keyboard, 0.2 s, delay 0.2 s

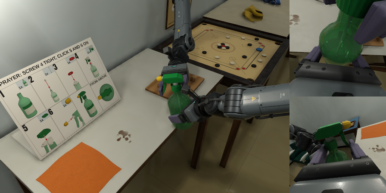R 99 523 687, -20 9 -98, -93 29 22, 72. L 138 623 684, -42 68 60, 71 -17 69, 86. Base. Camera 705, 0 63 78, 100 0 0

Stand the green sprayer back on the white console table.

R> a7 w19 i1 e1 j6 L> a18 f2 w20 i1 e1 j6 x5
